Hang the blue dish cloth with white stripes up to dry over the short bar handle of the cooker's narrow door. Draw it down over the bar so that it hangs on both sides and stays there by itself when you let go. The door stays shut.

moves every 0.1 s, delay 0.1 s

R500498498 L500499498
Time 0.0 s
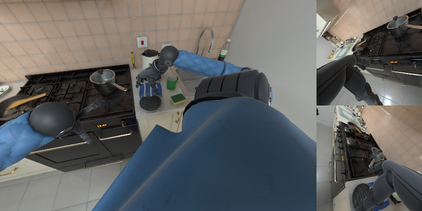C550 R486602365500600500416500554096t517487622i529606624m506607625r482607621e582569339 L426601301500600500584500446096t517513622i529394623m506393625r482393621e400552224

R500498499
R500498502501501500500
R500498508501502501500
R500498514501503501500e495506501
R500498519501505502500e493510500
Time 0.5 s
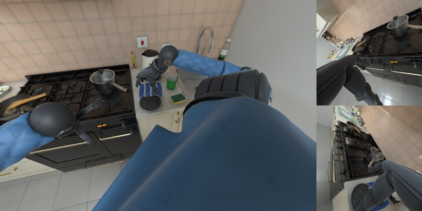C550 R486602367500600501416499555096t517487622i529606624m506607625r482607621e582569340 L426601301500600500584500446096t517513622i529394623m506393625r482393621e400552224

R499499524502506502500e491509502
R499499529502507502500e490509503
R500499532502508502500e488511503
R500499535502508502500e487513503
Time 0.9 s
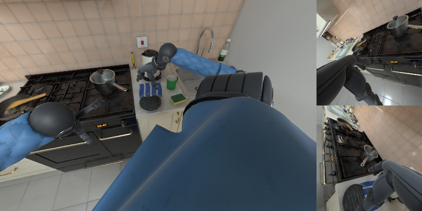C550 R485602378497600503422496562096t517487622i529606624m506607625r482607621e578574340 L426601301500600500584500446096t517513622i529394623m506393625r482393621e400552224

R500500537502508502500e483512505
R500501537501509502500e481512505
R499502537501509502500e479512506
R497503536501509502500e476511507
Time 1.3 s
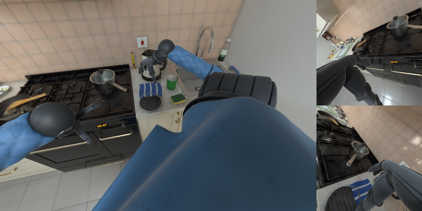C550 R485603395495600505431493572096t517487622i529606623m506607625r482607621e571579342 L426601301500600500584500446096t517513622i529394623m506393625r482393621e400552224

R496503535500508502500e474510508
R495503533500507501500e472507508
R493504529499507500500e470505509
R491503527499506500500e469503509
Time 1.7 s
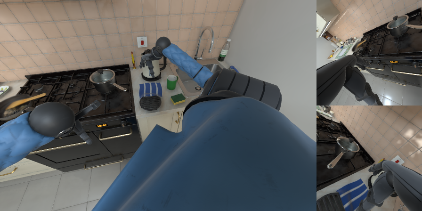C550 R483605412493600505440492580096t517487622i529606623m506607625r482607621e560583345 L426601301500600500584500446096t517513622i529394623m506393625r482393621e400552224

R490503524499505499500e470501509 L501499498
R489501521499504499500e470498509
R488499518499504499500e471497508
R488498516500503498500e472495508
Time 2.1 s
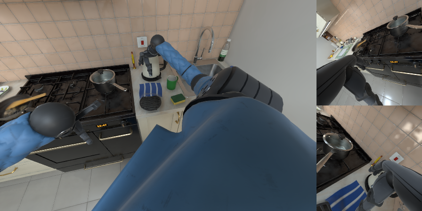C550 R479607422494600502446495584096t517487622i529606623m506607625r482607621e547583349 L426601301500600500584500446096t517513622i529394623m506393625r482393621e400552224

R488497513500502498500
R489496510500502499500
R490496508500501499500
R492495507500501498500
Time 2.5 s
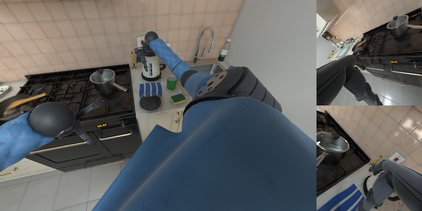C550 R474607430497600501450498586096t517487622i529606623m506607625r482607621e536580352 L426601301500600500584500446096t517513622i529394623m506393625r482393621e400552224

R493494504
R494495502500500499500
R497496501
R499497500
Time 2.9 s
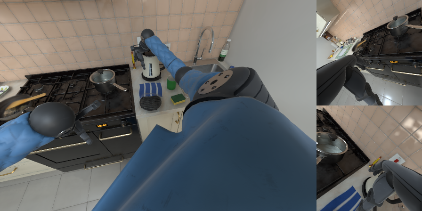C550 R470605433500600500451500587096t517487622i529606623m506607625r482607621e530577354 L426601301500600500584500446096t517513622i529394623m506393625r482393621e400552224

R500498499500500500500
hold
hold
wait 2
R501497497
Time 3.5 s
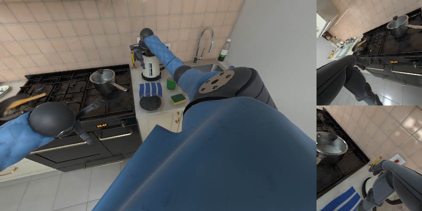C550 R469605434500600500451500587096t517487622i529606623m506607625r482607621e529577354 L426601301500600500584500446096t517513622i529394623m506393625r482393621e400552224

R501496496
hold
hold
hold
R501501498 L500501499e502512500
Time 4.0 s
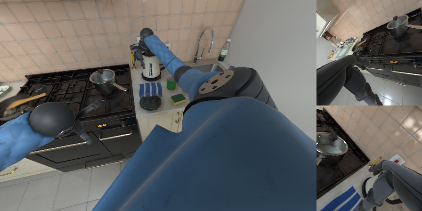C550 R469605433500600500451500587096t517487622i529606623m506607625r482607621e529577354 L426601301500600500584500446096t517513622i529394623m506393625r482393621e400552224

R501507498e495510500 L500508499e504531499
R500515498e494519500 L501516498e505545499
R499522498e495523500 L500522498e507551499
R500524498e496523499 L500525499e508549499
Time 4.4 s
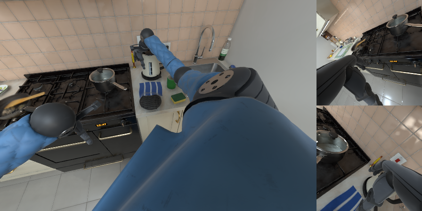C550 R470605433500600500451500587096t517487622i529606623m506607625r482607621e529578354 L426601301500600500584500446096t517513622i529394623m506393625r482393621e402560223

R501520498e497521500 L500522498e507541500
R501518498e497520501 L501519498e506537500
R501517498e497519501 L501517498e506535501
R500516498e497519501 L500517499e506534501
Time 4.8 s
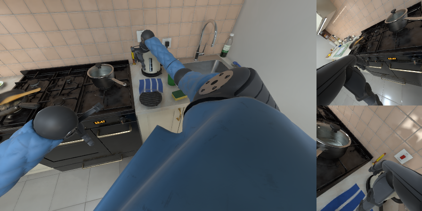C550 R470607433500600500451500587096t517487622i529606623m506607625r482607621e529580353 L427603300500600499584500446096t517513622i529394623m506393625r482393621e406572222

R500516498e497519501 L500517499e507535501
R501516498e497519501 L501516498e509536502
R501512498e497518502 L501513498e511536503
R501505498e497513502 L500507498e512531504
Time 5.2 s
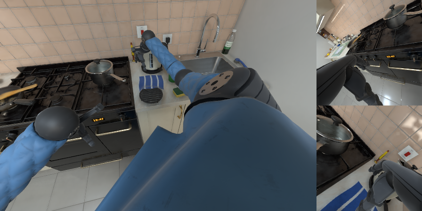C550 R471607432500600500451500587096t517487622i529606623m506607625r482607621e530580352 L428603300500600500584500446096t517513622i529394623m506393625r482393621e410578222

Le509518503
hold
hold
hold
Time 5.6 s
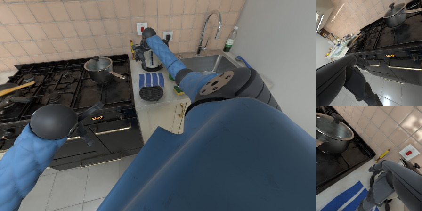C550 R472604432500600500451500587096t517487622i529606623m506607625r482607621e531579353 L429600299500600500584500446096t517513622i529394623m506393625r482393621e414582222

R500501499
R500506501t500506502i499494501m500494500r501494500
R499512503t500511502i499489501m500488500r501488500
R499516504t500512501i499489501m500488500r501488500
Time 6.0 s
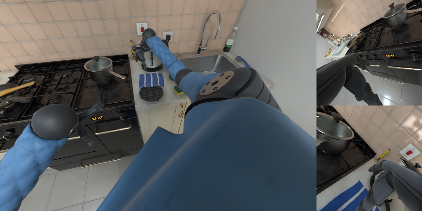C550 R472605432500600500451500587096t517487622i529606624m506607625r482607621e530580353 L429601299500600500584500446096t517513622i529394623m506393625r482393621e414582222

R499516504t500511500i499488500m500488500r501489500
R499515504t500510500i499488500m500488500r501488500
R499515504t500511500i499489500m500488500r501488500
R499515504t500513500i499489500m500488500r501488500
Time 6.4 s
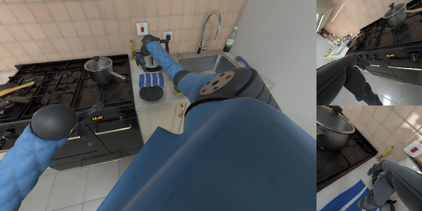C550 R471614435500600500451500587069t517503624i527588625m506590625r484590621e528580352 L429601299500600500584500446096t517513622i529394623m506393625r482393621e414582222

R500515504t500511500i499488500m500488500r501488500
R500515504t500510500i499488500m500488500r501488500
R499515504t500509500i499495500m500495500r500495500
R499515504t500508500i500495500m500495500r500495500
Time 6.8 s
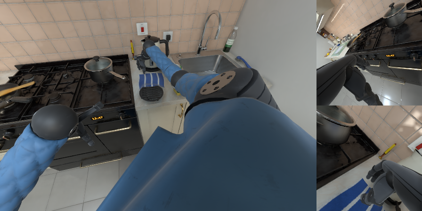C550 R471621437500600500451500587041t517517624i526574625m506574625r485574621e525580352 L429601299500600500584500446096t517513622i529394623m506393625r482393621e414582222

R499515504t500505499i500494499m500497499
R499513502t500500499i500498500m500498500
R500510500t500503499i500498499m500499499
R500508500t501513497i500494498m500497499
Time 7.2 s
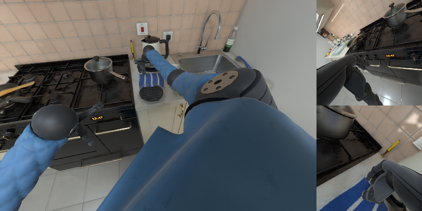C550 R470629440500600500451500587028t517524623i525567624m506570624r485569621e521579352 L429601299500600500584500446096t517513622i529394623m506393625r482393621e414582222

R500507499t500501500i500499500m500499500
R501506498t500506499i500497500m500498500
R501506498t499494502i500505501m500501501
R501506498
